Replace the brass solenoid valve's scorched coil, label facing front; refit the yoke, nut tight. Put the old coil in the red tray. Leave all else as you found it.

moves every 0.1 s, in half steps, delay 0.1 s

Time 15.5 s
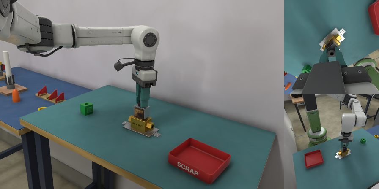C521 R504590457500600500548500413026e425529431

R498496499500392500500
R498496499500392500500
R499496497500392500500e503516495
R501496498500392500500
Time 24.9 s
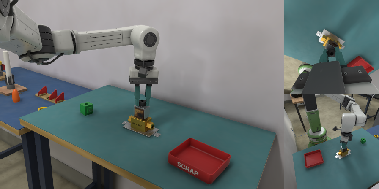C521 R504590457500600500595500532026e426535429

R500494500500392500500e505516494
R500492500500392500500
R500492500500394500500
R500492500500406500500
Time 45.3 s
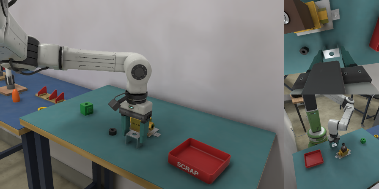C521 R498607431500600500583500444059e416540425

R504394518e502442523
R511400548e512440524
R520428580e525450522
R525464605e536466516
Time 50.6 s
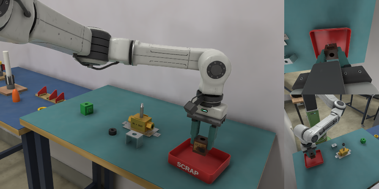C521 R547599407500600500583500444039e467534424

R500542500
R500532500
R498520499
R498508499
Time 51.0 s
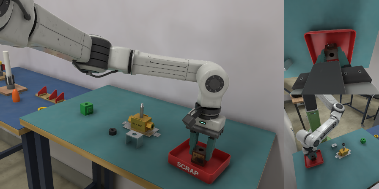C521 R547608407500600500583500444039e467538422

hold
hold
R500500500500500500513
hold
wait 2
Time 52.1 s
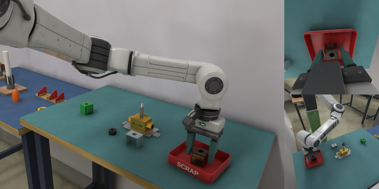C521 R547608407500600500583500444060e466539422

R493412505500510500500e494454521
R476402521500522500500e474448529
R446410544500538500500e443450536
R421434565500548500500e416456538
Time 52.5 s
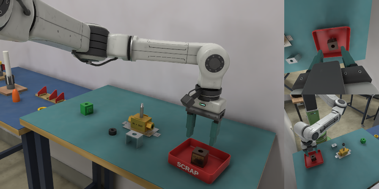C521 R545592409500600500578500437060e464530427

R408462574500554500500
R403486580499558502500
R399496583499558502500
R399500583499558502500e397482508
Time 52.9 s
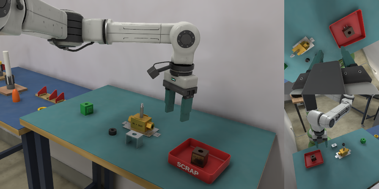C521 R527582424501600500549500413060e444523433

R399500583500558500500e400478502
R400500581502560501500
R400500581502560501500
R402498582500558500500
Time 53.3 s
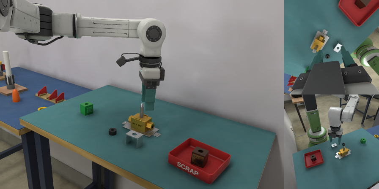C521 R505583441500600500509500400060e423520433

R401498584500558500500e424482486
R400500581500558500500e431478485
R400500581502558501500
R401498584502558501500
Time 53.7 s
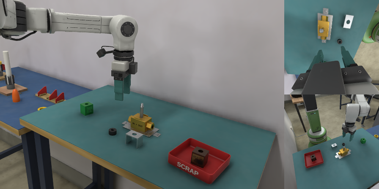C521 R484582458500600500467500405060e406517430

R401500584500556500500
R402506582500546500500e464492486
R403518579500534500500e474498489
R416538567502520501500e485514490
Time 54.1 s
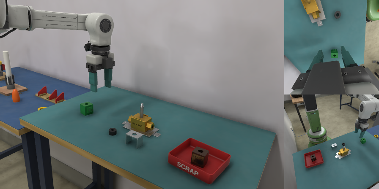C521 R463583475501600499434500424060e397515426

R438566551e499532493
R464574531
R486562513
R497538501
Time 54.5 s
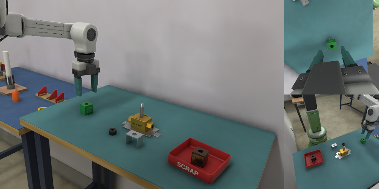C521 R449595486500600500428500430060e396520425

R501516498
hold
hold
hold
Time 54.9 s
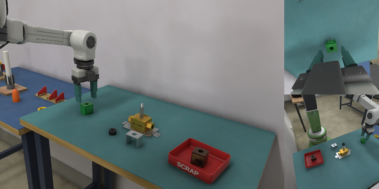C521 R448600487500600500428500431060e397523424

hold
R501514498
R503526499
R503534499
R501532498
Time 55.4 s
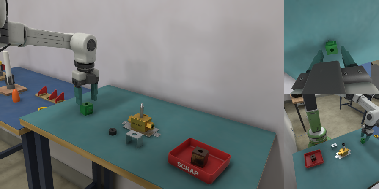C521 R449603487500600500428500430060e397525424

R501528498
R500522500
R500514500
hold
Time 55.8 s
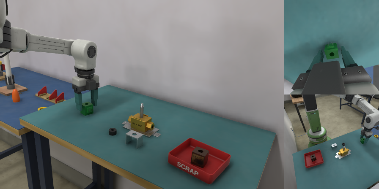C521 R448609487500600500428500430060e399529424

hold
R500498500500500500472
hold
hold
hold
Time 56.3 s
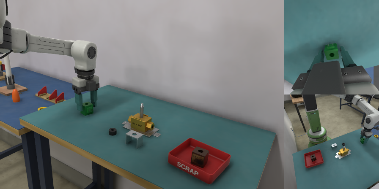C521 R448609487500600500428500431052e399529424

hold
hold
hold
hold
R501482498500500500504
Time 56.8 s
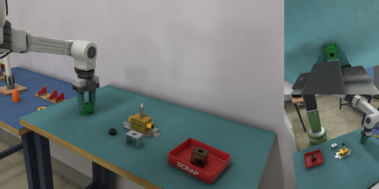C521 R449609487500600500428500431039e399529424

R501458498500496500500e487472503
R504426497500478500500e486456509
R510406494500456500500e486452509
R527396487500434500500e488452505
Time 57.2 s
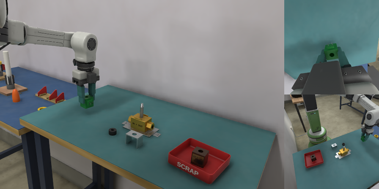C521 R449599486500600500436500423039e397524424

R541402476500422500500e498458508
R564420463500416500500e513464514
R582442454498414499500e528476516
R594466449498414499500e540490518
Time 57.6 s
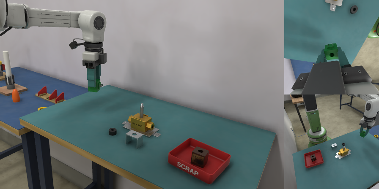C521 R460580480500600501487501401039e396515426

R596482448500414500500e547502518
R598492445500414500500e552504518
R599496443500414500500
R601498444500416500500
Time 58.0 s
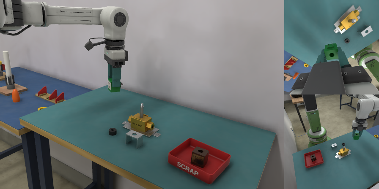C521 R483577468500600500554500416039e409514431

R600498446498424499500
R585504454498448499500e560506510
R567512462501472498500
R541518476
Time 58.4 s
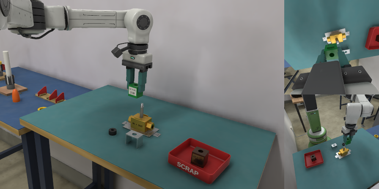C521 R499578460500600500581500441039e420516433

R523522487
R507516495
hold
R500498500500500500500
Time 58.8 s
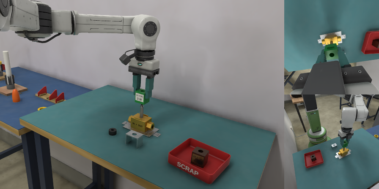C521 R504582457500600500582500443039e424519434

hold
hold
hold
R500508500
R499516497
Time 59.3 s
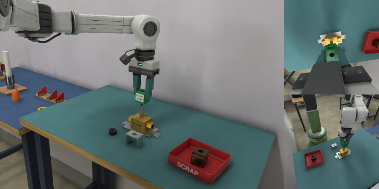C521 R504581457500600500582500443039e425519433

R499522497
R500522500
R500524500
R500524500
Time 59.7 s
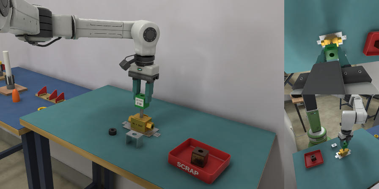C521 R504586457500600500582500443039e425521433

R498528499
R498532499
R499532497
R499526497
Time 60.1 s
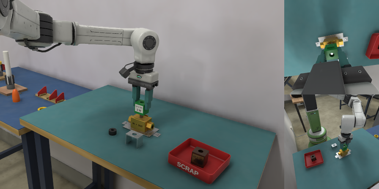C521 R504593457500600500583500444039e425525432

R499518497e504504500
R499512497
R499506497
hold
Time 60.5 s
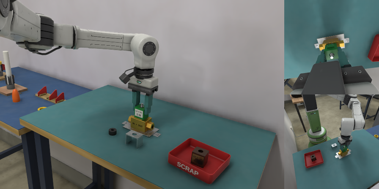C521 R504597457500600500583500444039e426527432

hold
R500498500
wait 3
R500500500500500500513
hold
hold
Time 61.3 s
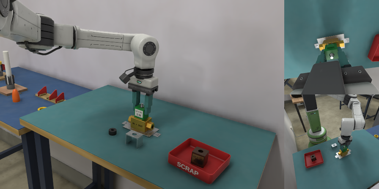C521 R504597457500600500583500443039e426527432

hold
hold
hold
R499492497
